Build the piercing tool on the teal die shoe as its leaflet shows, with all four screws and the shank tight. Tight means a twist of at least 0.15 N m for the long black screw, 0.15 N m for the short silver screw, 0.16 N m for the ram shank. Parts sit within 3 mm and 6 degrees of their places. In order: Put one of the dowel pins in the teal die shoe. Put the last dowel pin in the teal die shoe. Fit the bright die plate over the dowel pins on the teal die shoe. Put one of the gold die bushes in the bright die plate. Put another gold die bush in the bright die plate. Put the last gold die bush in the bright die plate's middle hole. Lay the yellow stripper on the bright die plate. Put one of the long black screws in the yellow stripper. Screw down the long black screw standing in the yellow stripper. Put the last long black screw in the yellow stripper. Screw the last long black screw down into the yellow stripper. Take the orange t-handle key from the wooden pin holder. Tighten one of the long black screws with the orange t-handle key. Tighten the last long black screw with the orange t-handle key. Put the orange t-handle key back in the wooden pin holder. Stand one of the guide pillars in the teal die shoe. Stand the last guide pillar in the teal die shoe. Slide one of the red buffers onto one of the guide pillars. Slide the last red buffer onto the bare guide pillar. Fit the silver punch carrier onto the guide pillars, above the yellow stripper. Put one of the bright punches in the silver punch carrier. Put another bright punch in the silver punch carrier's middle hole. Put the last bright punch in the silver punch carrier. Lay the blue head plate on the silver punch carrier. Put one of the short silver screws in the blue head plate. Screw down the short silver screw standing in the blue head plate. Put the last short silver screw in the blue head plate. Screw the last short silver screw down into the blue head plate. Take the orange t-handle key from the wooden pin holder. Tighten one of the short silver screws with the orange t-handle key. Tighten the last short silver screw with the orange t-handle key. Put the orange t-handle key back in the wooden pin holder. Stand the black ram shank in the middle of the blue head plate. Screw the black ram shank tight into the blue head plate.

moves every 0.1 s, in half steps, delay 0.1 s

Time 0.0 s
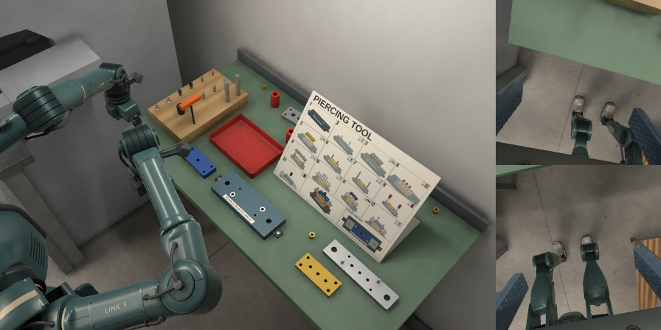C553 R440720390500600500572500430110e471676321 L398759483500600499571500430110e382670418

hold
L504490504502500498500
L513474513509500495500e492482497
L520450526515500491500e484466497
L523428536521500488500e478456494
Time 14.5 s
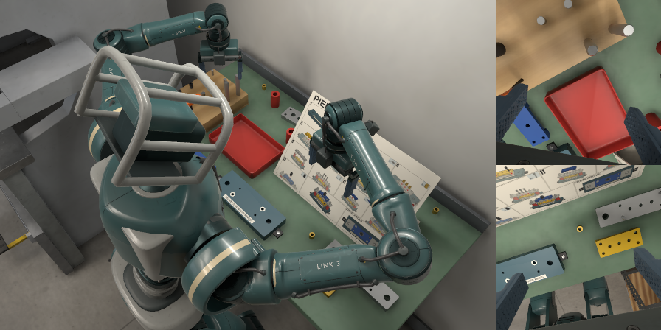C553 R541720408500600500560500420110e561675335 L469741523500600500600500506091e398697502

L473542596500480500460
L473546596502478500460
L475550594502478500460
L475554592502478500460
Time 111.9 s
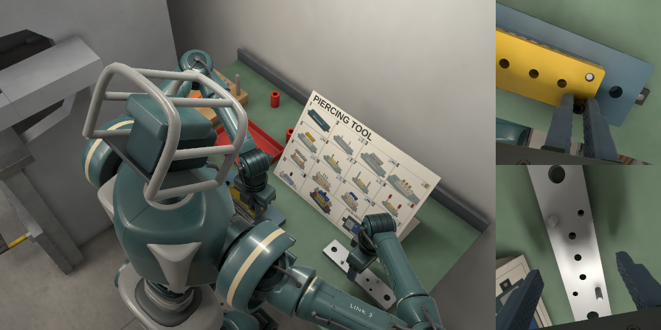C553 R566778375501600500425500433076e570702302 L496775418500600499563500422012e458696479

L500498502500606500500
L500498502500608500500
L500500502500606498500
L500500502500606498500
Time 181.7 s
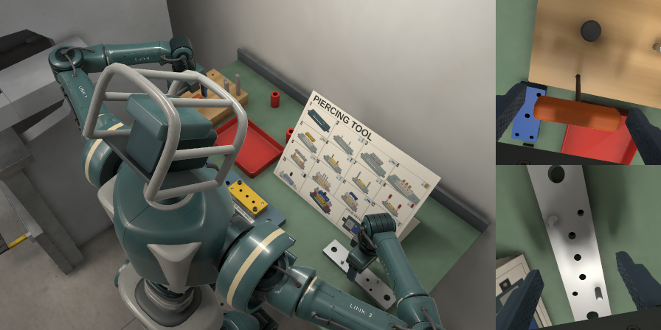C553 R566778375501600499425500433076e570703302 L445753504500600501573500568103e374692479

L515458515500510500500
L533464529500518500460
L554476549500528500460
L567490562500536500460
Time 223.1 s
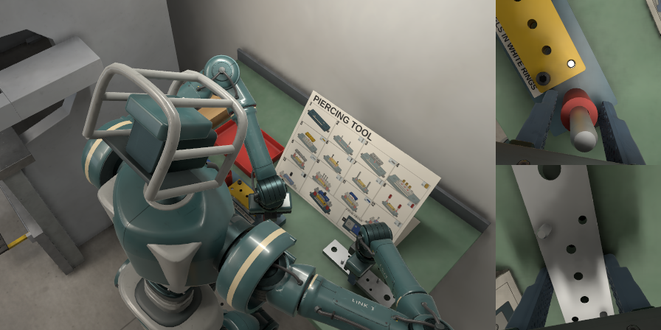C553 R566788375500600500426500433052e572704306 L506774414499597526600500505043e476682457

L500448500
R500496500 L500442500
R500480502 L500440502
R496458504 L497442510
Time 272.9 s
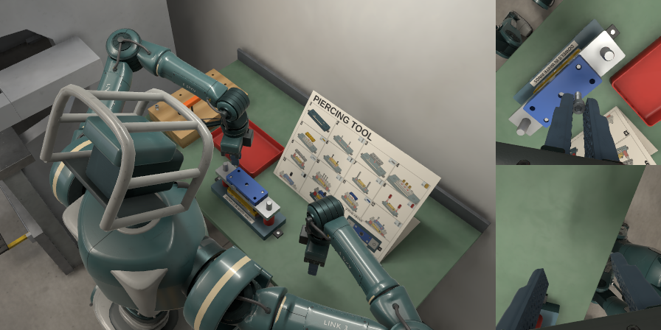C553 R533754371501600500470500405066e561693301 L487742432499600501516499599012e424674470

L551532424498472498500e584496464
L539532445498478498500e563500470
L523526466500486500500
L509516485
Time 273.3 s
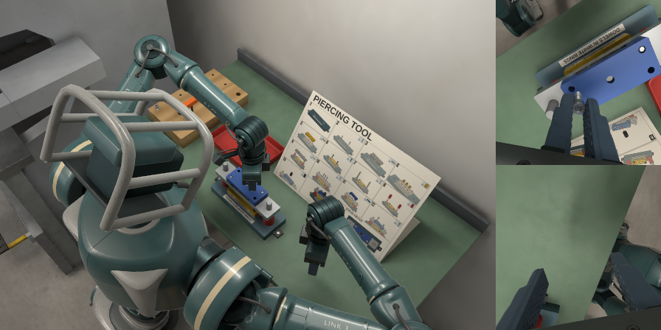C553 R533754371501600500470500405066e561693301 L495749419499600500500500600012e439674463

hold
hold
hold
hold
hold
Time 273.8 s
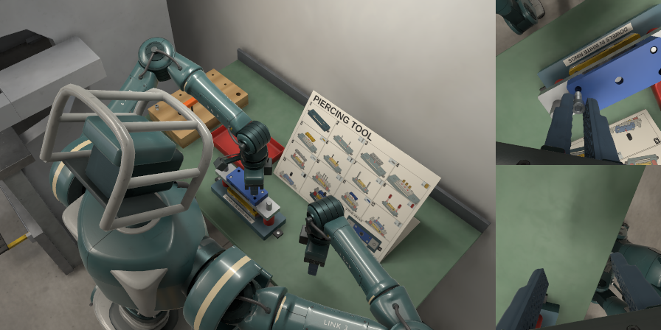C553 R533754371501600500470500405066e561693301 L496750419499600500499500600012e439674463

L502512500500500498500
L502524500
L500526500
L500520500
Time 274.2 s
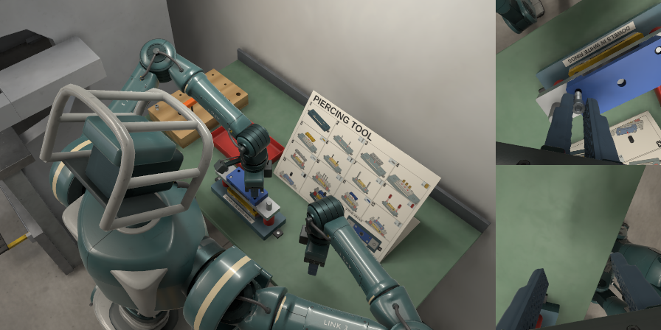C553 R533754371501600500470500405066e561693301 L496753419500600501499499600012e440676463

L500512500
hold
hold
hold
L500508500
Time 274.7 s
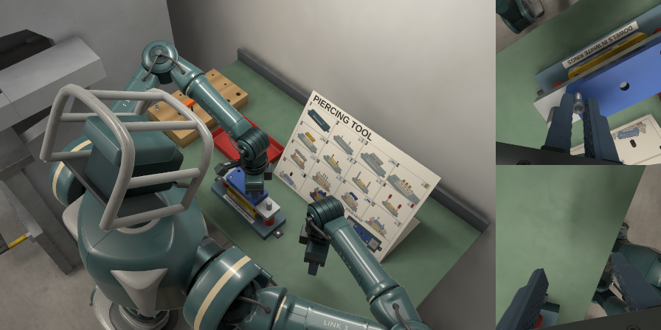C553 R533754371501600500470500405066e561693301 L496755419500600500499500600012e440677463

L500516500
L500520500
L500518500500506500500
L500510500500544500500
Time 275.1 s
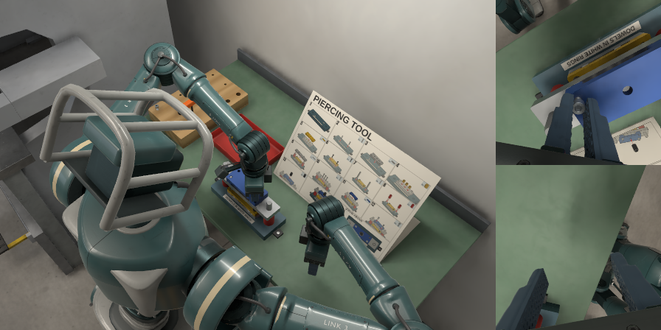C553 R533754371501600500470500405066e561693301 L496759419500600501501499600012e441679464

L500504500500586500500
L500504500500604500500
L500504500500606500500e500514504
L500504500500606500500
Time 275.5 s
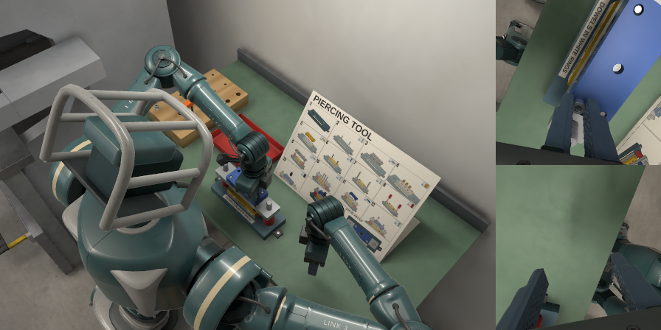C553 R533754371501600500470500405066e561693301 L496759419501600500559499581012e441682465

L500504500502608500500
L500504500502608502500
L500504500500608502500e502508500
L500504500500608502500
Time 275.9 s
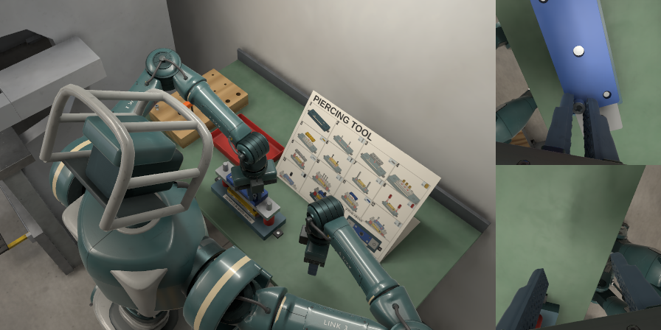C553 R533754371501600500470500405066e561693301 L496759419500600501600500502012e441685466

L500504500500608500500
L500504500500608500500
L500504500500608502500
L500504500500606502500
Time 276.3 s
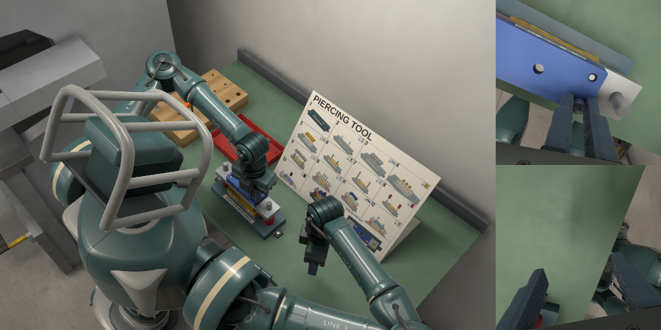C553 R533754371501600500470500405066e561693301 L496759419500600500570500428012e440687466

L500504500500606500500e502508500
L500504500502608500500
L500504500502608502500
L500504500500608502500
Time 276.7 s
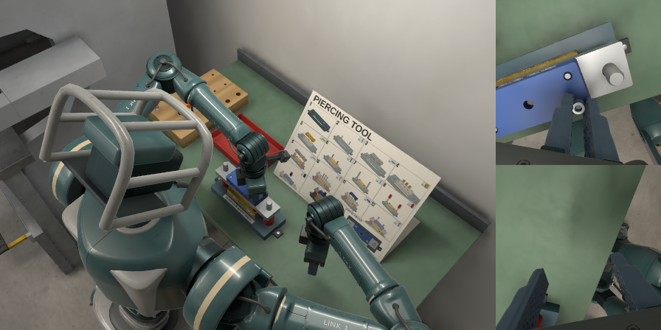C553 R533754371501600500470500405066e561693301 L496759419500600501496501400012e440689467

L500504500500600502511
L500504500500562500500
L502504500500522500500
hold
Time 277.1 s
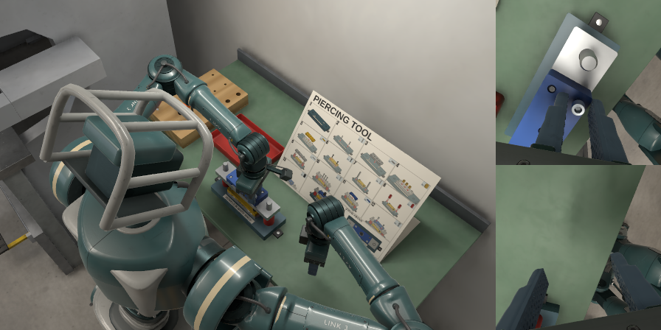C553 R533754371501600500470500405066e561693301 L496760419500600500450501413023e440691467

L500498500
hold
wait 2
L500500500500454500500e500488498
L500500500500408500500
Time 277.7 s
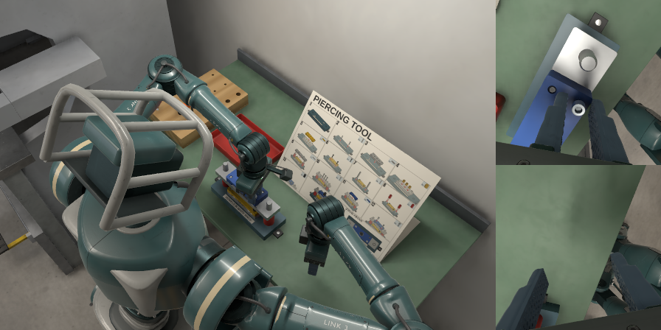C553 R533754371501600500470500405066e561693301 L496759419500600500455500411023e441690467

L500500500500394500500
L500500500500394498500
L500500500500394498500
L500500500500394498500e500490498
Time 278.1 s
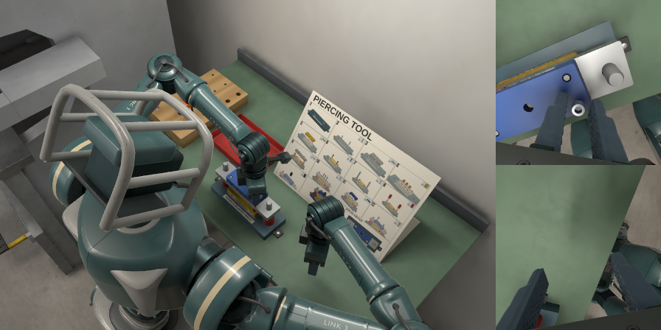C553 R533754371501600500470500405066e561693301 L496759419500600501533501406023e441688467

L500500500500392500500
L498500500498392500500
L500500500498394498500e498486498
L500498500500394498500
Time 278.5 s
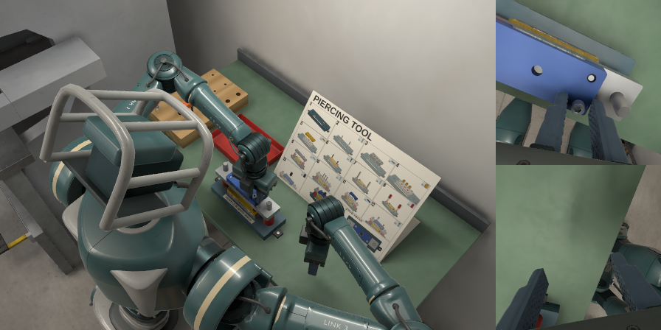C553 R533754371501600500470500405066e561693301 L496759419500600500592500460023e441686466

L500498500500392500500
L500500500500392500500
L500500500500394498500
L500500500500394498500e501484494
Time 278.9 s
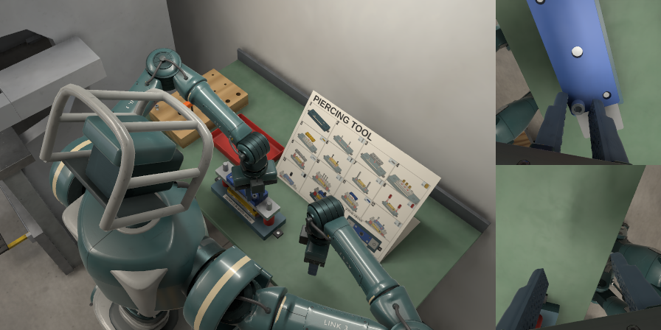C553 R533754371501600500470500405066e561693301 L496759419500600501592500540023e441684465

L500500500500394500500
L500500500498394500500
L500498500500392498500
L500500500500392498500
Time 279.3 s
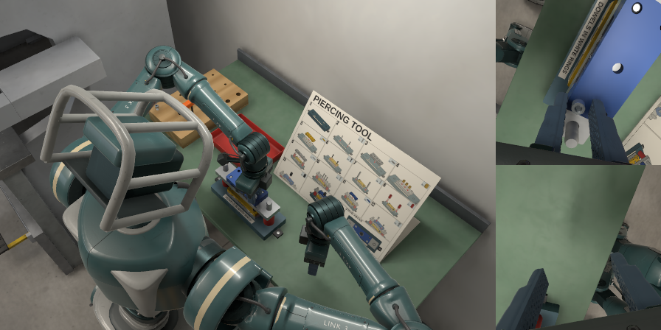C553 R533754371501600500470500405066e561693301 L496759419500600500533500594023e441681464

L500500500500394500500e503480492
L500500500500394500500
L500500500500392498500
L500500500500392498500
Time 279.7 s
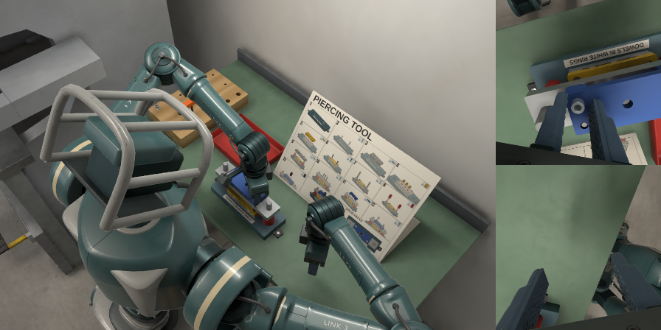C553 R533754371501600500470500405066e561693301 L496759419500600501463499593023e442677463

L500498500500394500500
L500500500500394500500e503476488
L500500500500392498500
L500500500500392498500
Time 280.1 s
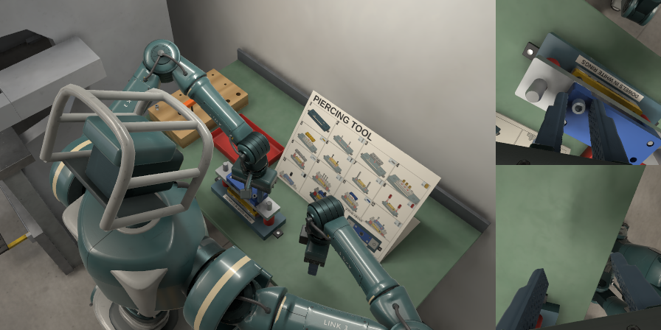C553 R533754371501600500470500405066e561693301 L496759419500600501403500526023e442672460

L500500500498394500500
L500500502500402500500
L500498500500438500500
hold
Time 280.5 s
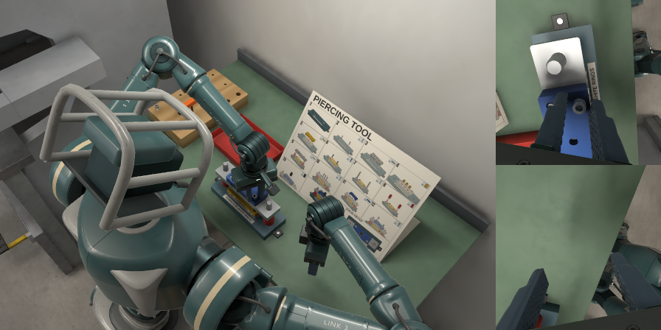C553 R533754371501600500470500405066e561693301 L496759419500600501412500453023e443668458

hold
L500500500500500500477
hold
hold
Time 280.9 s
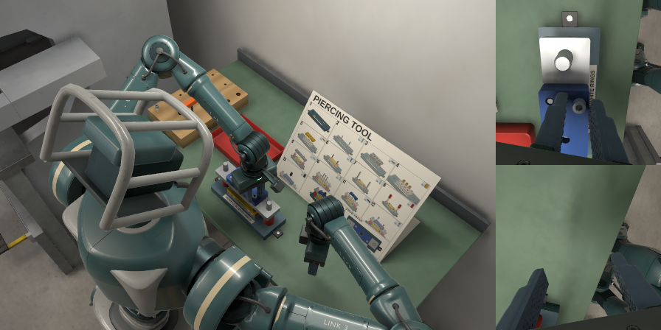C553 R533754371501600500470500405066e561693301 L496759419500600501414500450019e443668458

hold
hold
hold
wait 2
L500500500500546500500
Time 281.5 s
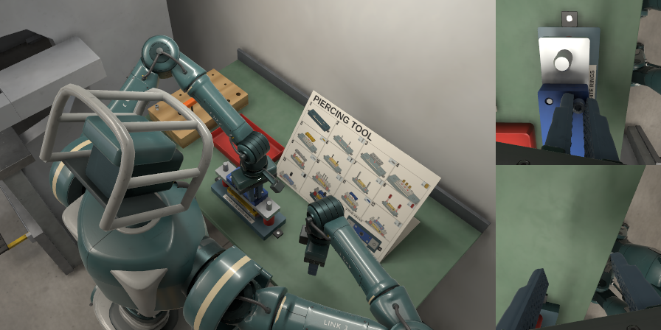C553 R533754371501600500470500405066e561693301 L496759419500600501414500450012e443668458

L500500500500592500500
L500500500500606500500
L500500500500606500500e497518510
L500500500500606502500
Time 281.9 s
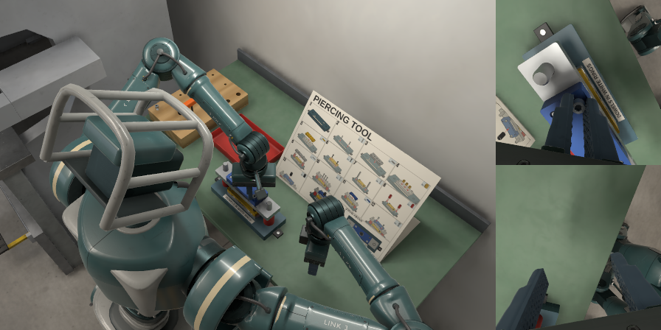C553 R533754371501600500470500405066e561693301 L496759419501600500403500523012e442673461

L500500500500608502500
L500500500500608500500
L500500500500606500500
L500500500500606500500e497510506
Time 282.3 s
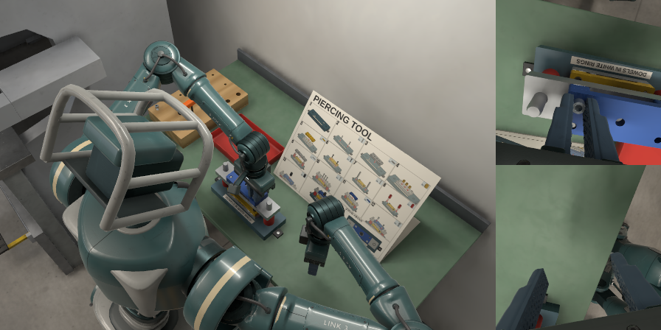C553 R533754371501600500470500405066e561693300 L496759419500600500450500587012e441678463

L500500500500608500500
L500500500502608502500
L500500500502606502500
L500500500500606500500
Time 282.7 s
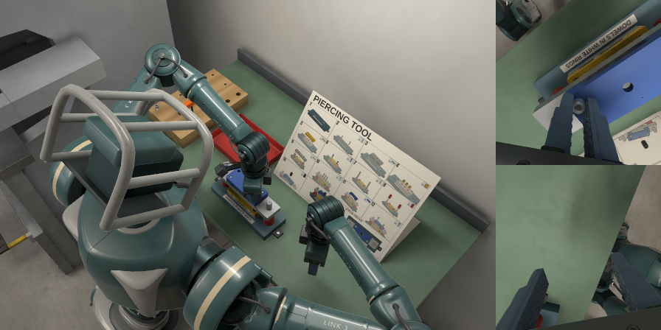C553 R533754371501600500470500405066e561693300 L496759419500600501520499598012e441680464

L500500500500606500500
L500500500500608500500e498510504
L500500500500608502500
L500500500500606502500
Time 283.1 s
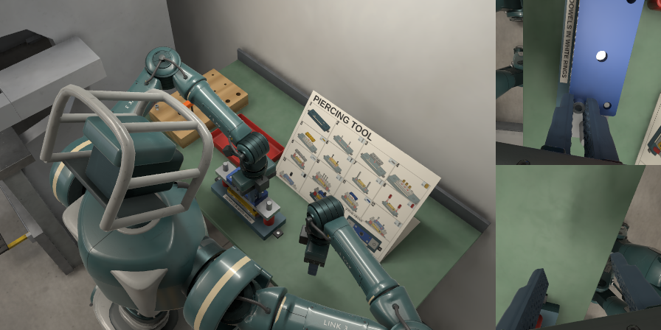C553 R533754371501600500470500405066e561694301 L496759419500600501590499543012e441684465

L500500500500606502500
L500500500500608500500e500508502
L500500500500608500500
L500500500500606502500
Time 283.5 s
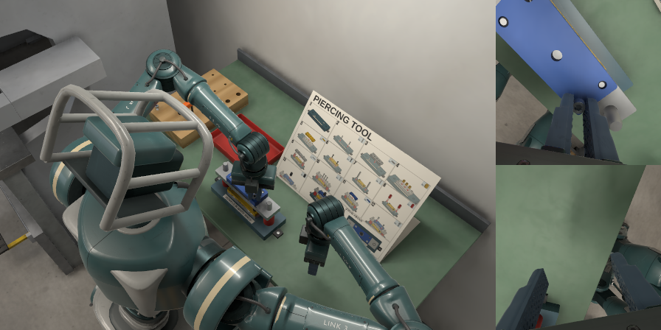C553 R533754371501600500470500405066e561693301 L496759419500600501593500463012e441686466

L500500500500606502500
L500500500500608500500e500508502
L500500500500608500500
L500500500502606500500
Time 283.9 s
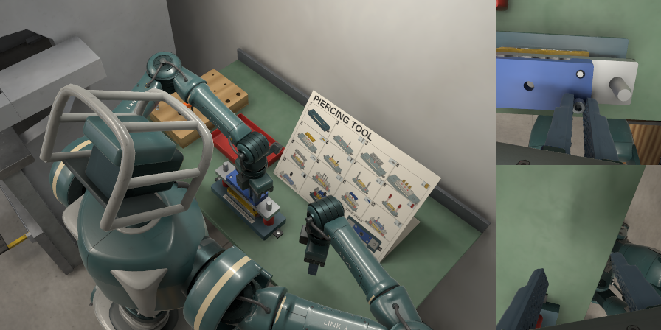C553 R533754371501600500470500405066e561693301 L496759419500600500536500407012e440689467

L500500500502606500500
L500500500500608502500e500500500
L500500500500600502511
L500500498500562500500
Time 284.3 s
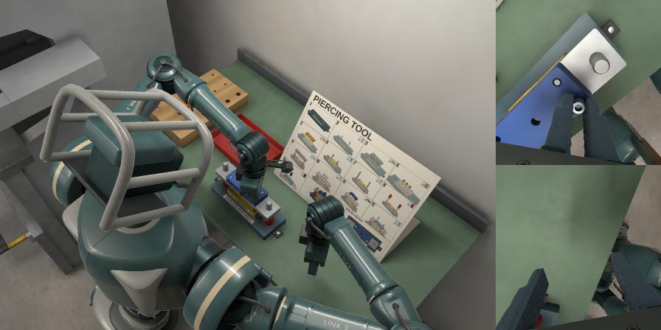C553 R533754371501600500470500405066e561693301 L496759419500600500466500406012e440690467

hold
L500500500
hold
hold
L500500500500454500500
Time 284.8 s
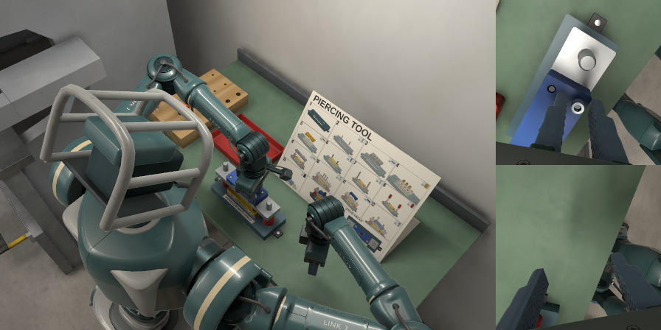C553 R533754371501600500470500405066e561693301 L496759419501600500450500413023e440690467

L500500500500408500500
L500500500500394500500
L500500500500394500500
L500500500500394500500e500488498
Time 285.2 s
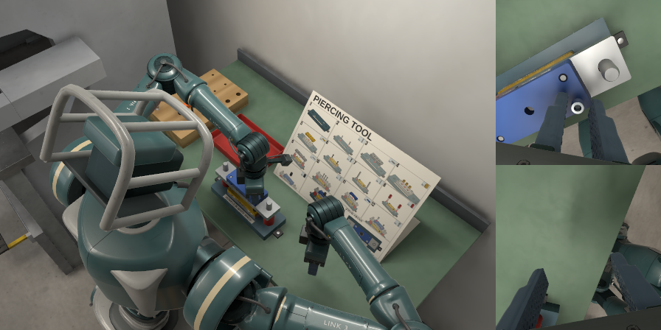C553 R533754371501600500470500405066e561693301 L496759419500600501523501403023e441689467

L500500500500394500500
L502500500500392498500
L500500502500392498500
L500500502498394500500e498488498
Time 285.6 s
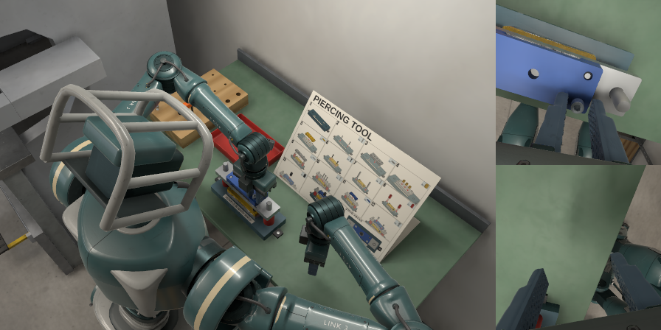C553 R533754371501600500470500405066e561693301 L496759419500600501587500451023e441687466

L500500500498394500500
L500500498500392498500
L500500500500392498500
L500500500500394500500
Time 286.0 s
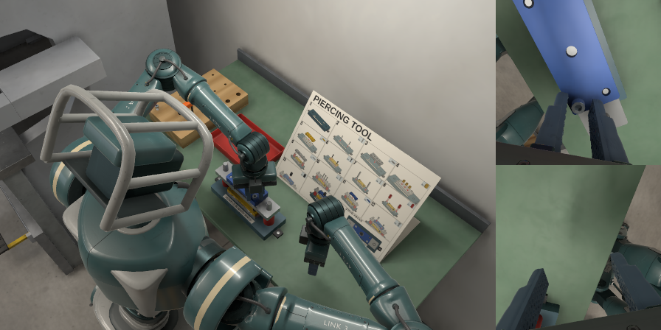C553 R533754371501600500470500405066e561693301 L496759419501600500595499530023e441685466

L500500500500394500500e503484494
L500500500500394498500
L500500500498394498500
L500500500498392500500
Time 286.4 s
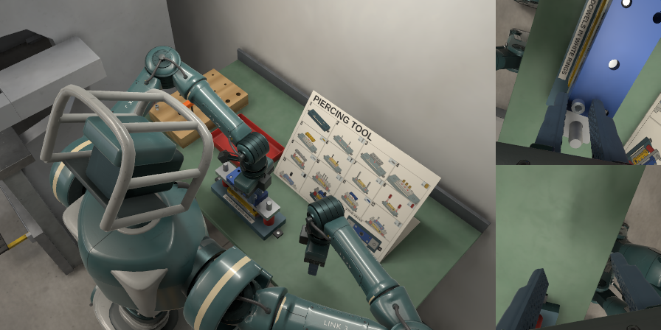C553 R533754371501600500470500405066e561693301 L496759419501600500543499590023e441682465

L500500500500392500500e503480492
L500500500500394500500
L500500500500394500500
L500500502500392500500
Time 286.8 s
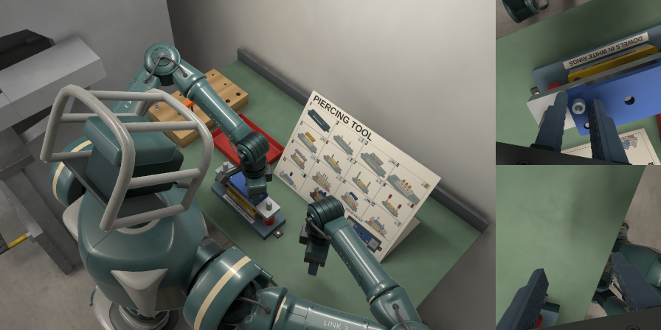C553 R533754371501600500470500405066e561693301 L496759419500600500463500593023e441678463

L500500500500392498500
L500500500500394498500
L500500500500394500500e503476488
L500500500500392500500
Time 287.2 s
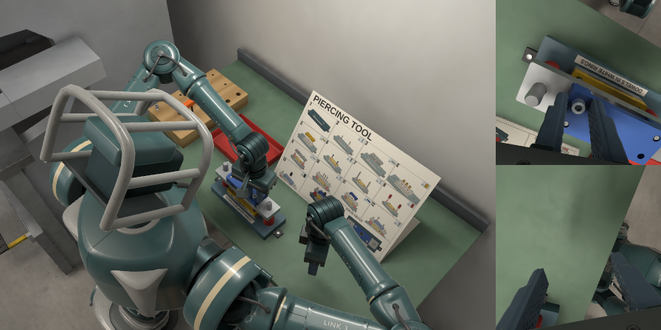C553 R533754371501600500470500405066e561693301 L496759419501600501407500536023e442674461

L500500500500392500500
L500500500498394500500
L500500500498402498500
L500500500500438498500
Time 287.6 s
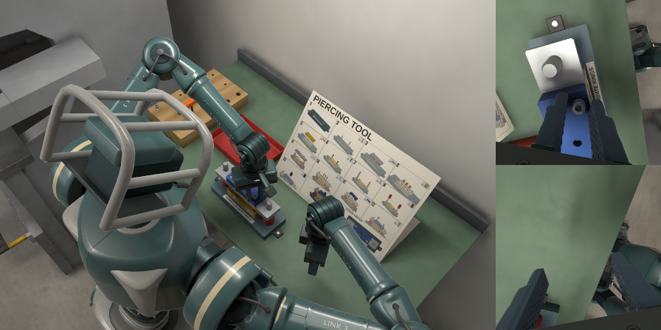C553 R533754371501600500470500405066e561693301 L496759419501600501409501458023e442670459

hold
hold
L500500502500500502477
hold
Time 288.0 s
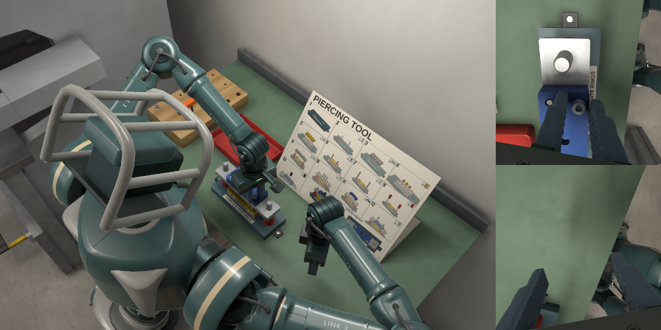C553 R533754371501600500470500405066e561693301 L496759419500600501414501450020e443669458

hold
hold
hold
hold
L502500500500546500500
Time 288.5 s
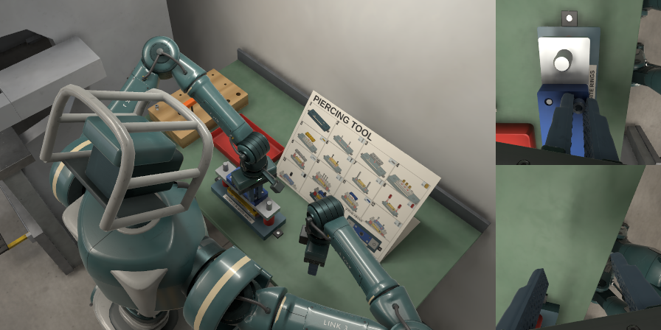C553 R533754371501600500470500405066e561693301 L496759419500600501414500450012e443669458

L502500500500592500500
L502500500500606500500
L500500500500606500500e497514510
L500500500500606500500
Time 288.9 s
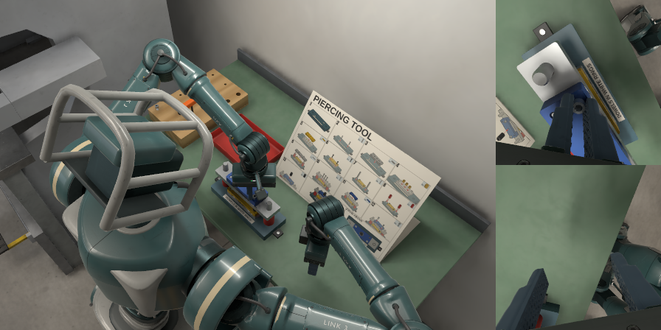C553 R533754371501600500470500405066e561693301 L496759419500600500403500523012e442674461

L500500500500608500500
L500498500500608500500
L500498500502606500500
L500500500500606500500
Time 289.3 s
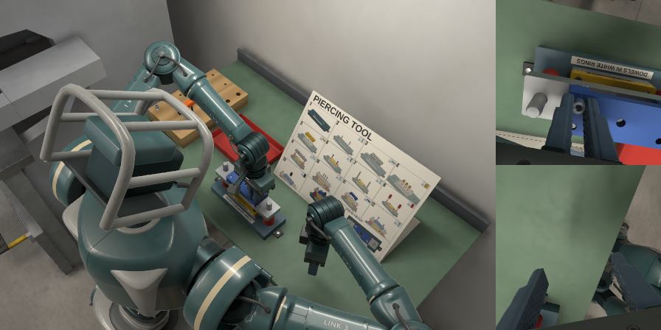C553 R533754371501600500470500405066e561693301 L496759419501600500450500587012e441678463

L500500500500608500500
L498500500502608500500e498508504
L498500500502606502500
L500500500502606502500
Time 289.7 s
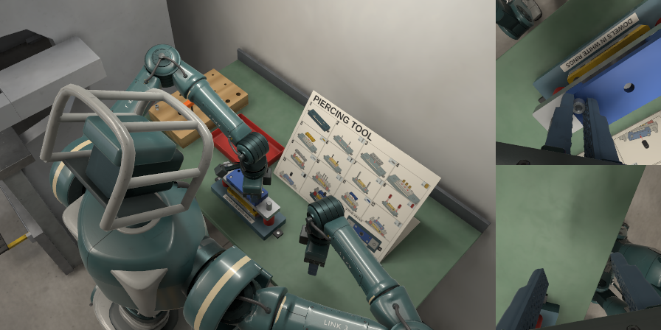C553 R533754371501600500470500405066e561693301 L496759419501600500530499595012e441681464

L500498500500608502500
L500498500500608500500
L500500500500606500500e498508504
L500500502500606500500
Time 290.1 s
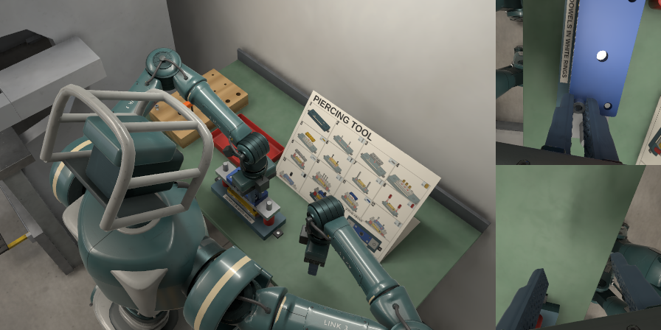C553 R533754371501600500470500405066e561693301 L496759419501600500590499543012e441684466

L500498502500608500500
L500500502502608500500
L500500500502606500500
L500500500502606502500e502504500
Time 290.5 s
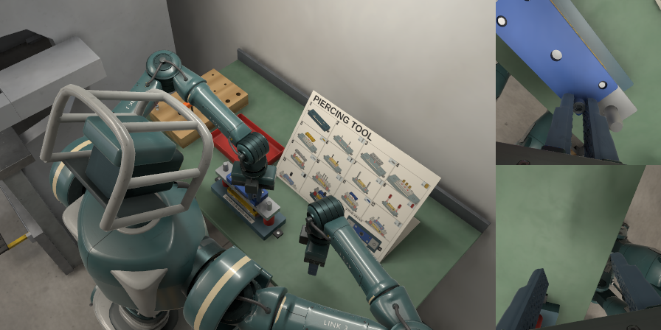C553 R533754371501600500470500405066e561693301 L496759419501600500593500463012e440687466

L502500500500606502500
L502500500500608500500
L502500500500608500500
L502498500502606500500e500500500
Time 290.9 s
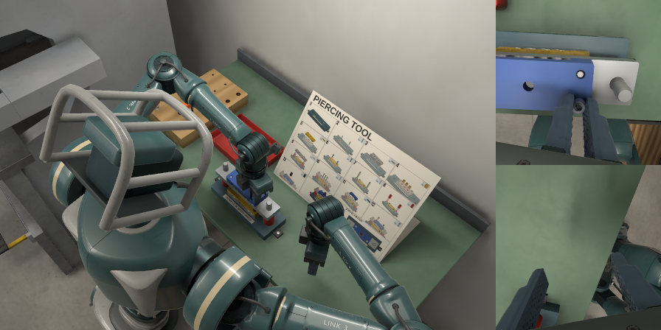C553 R533754371501600500470500405066e561693301 L496759419500600500536500407012e440689467

L502498500500606500500
L502500500500608500500
L502500498500600500511
L502498498500562500500
